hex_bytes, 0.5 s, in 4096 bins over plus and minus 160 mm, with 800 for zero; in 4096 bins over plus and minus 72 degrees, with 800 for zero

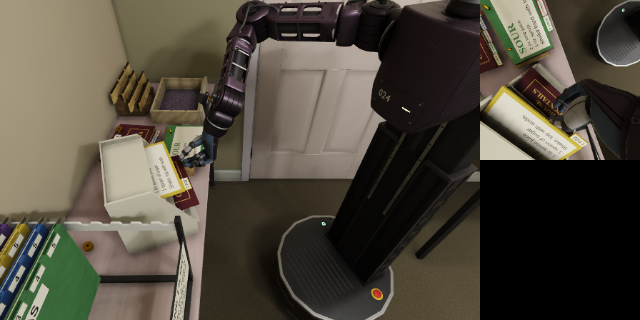R -134 540 542, -83 39 -40, 35 92 17, 12, tips 13 27 104, 20 52 105, 5 52 105, -9 34 56, -18 33 50. Base. Camera 1466, 2 70 71, 100 -3 0

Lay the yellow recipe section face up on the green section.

80679E936800800800D79800800800800800800800800800800800800800800800800800800
